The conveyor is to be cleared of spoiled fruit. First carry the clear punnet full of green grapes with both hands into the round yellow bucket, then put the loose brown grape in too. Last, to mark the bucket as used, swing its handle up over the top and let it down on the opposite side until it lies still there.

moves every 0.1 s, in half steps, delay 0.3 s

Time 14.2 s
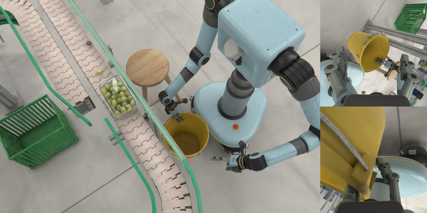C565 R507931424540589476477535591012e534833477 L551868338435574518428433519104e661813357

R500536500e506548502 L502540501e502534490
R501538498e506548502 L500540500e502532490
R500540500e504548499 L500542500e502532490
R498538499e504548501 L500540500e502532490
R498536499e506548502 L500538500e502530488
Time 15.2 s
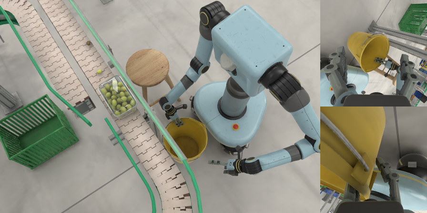C565 R507951424540589476477535591012e536857478 L551887338435574517428433519104e662829352

L500502500e499502502
R500498500 Le500502500
hold
hold
R500502500
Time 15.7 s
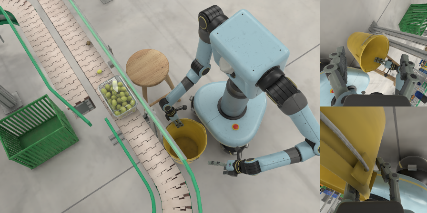C565 R507954424539589476477535591012e537860478 L551890338435574517429433519104e663830350

R500516500
R500534500
R498542499
R500542500
R498536499
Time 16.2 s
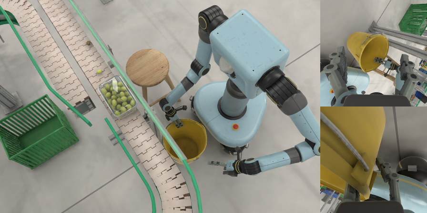C565 R507957424539589476477535591012e534859477 L551890338435574517429433519104e663830350

R499532502
R497524501
R500520500500500500540
R498510499500500500540
R500502500498500499540
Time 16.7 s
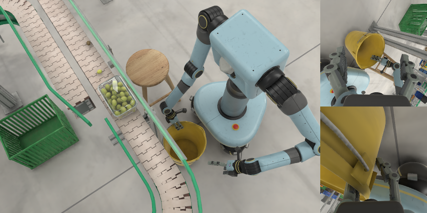C565 R507967424539589475477536591012e524856471 L551890338435574517429433519104e663830350

R499500502498500499540
hold
hold
hold
hold
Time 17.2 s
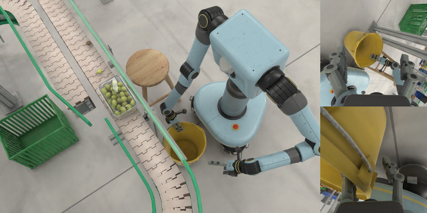C565 R507969424540589476477535591054e520854469 L551890338435574517429433519104e663830350

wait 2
R500498500 L500498500
R500490500e504494501 L500490500e499494502
R498482499499500502500e500480500 L500482500e501488504
R496472499e493466495 L500472500e499482508
R498466499e486454491 L500468500e498478510
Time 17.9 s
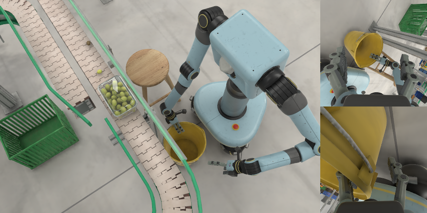C565 R506968423539589476476535591061e521854469 L551889337435574517429433519104e663829350

R498458499e483444489 L500460500e500472511
R493446495499500502500e500450500 L500452500e501466509
R484432490499500504500e523460513 L500444500497500501500e503458503
R479428486498500506500e526464516 L500444500e504458501
R481434487496500505500e509456505 L500450500500500500500e500464506
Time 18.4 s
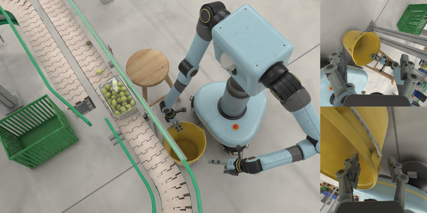C565 R505958423538589475476536590061e519843468 L551880337435574517429432519104e663823352

R483438489497500503500e500448500 L500454500e497466508
R483440489497500503500e496448499 L500454500e499466508
R484444490499500504500e493446495 L501458503e498466510
R484444490499500504500e495448496 L501458503e498466510
R484444490497500503500e495448496 L500458500e498466510
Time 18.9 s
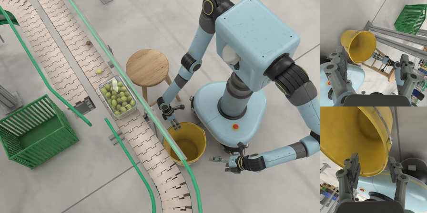C565 R500940419534590473475537589061e522832470 L551866337434574517429432519104e663813353

R484440490497500503500e500452500 L500454500e498464506
R486442491499500504500e498450499 L500456500e497464508
R486440491499500504500e502450501 L500454500e498462506
R488442491497500503500e498448499 L500456500e497464508
R488444493e492446497 L500456500e497464508
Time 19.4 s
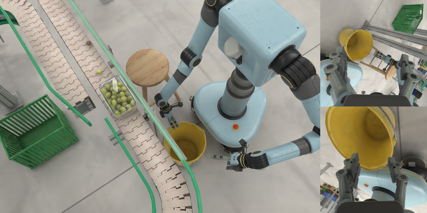C565 R496927417532590471474538589061e521819469 L551856338434574517429432519104e662804355

R488442493499500504500e498450499 L502456501e498462506
R488444493e497448497 L502456501e498462506
R492446493499500504500e495448496 L502458501e497464508
R490446492e494446498 L500456500e497462508
R490442492497500501500e501452503 L500454500e499460504
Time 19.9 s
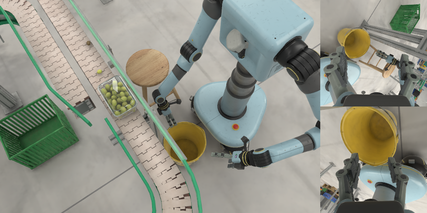C565 R493912415529591470473538588061e521806469 L551844337434574517429432519104e662794357

R489444494497500501500e499454502 L499456502e499462504
R492450497e496452499 L501460503e498464506
R493450495499500502500e498452499 L500458500e498462506
R491448495499500504500e500452500 L500458500e499460504
R493446495e502452501 L500454500e497460503
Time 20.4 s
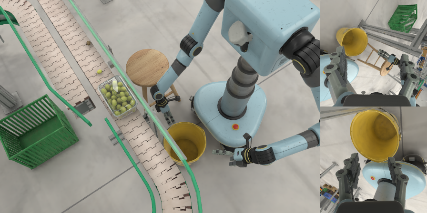C565 R490898413528591468472539588061e520794469 L551833338434574517429432519104e662785358

R493448495e496448499 L502458501e499460504
R493450495497500501500e496450499 L502458501e499460504
R493448495e498452499 L502458501e499460504
R494448498499500502500e502454501 L500454500e497460503
R495448496e500454500 L499456502e497460503
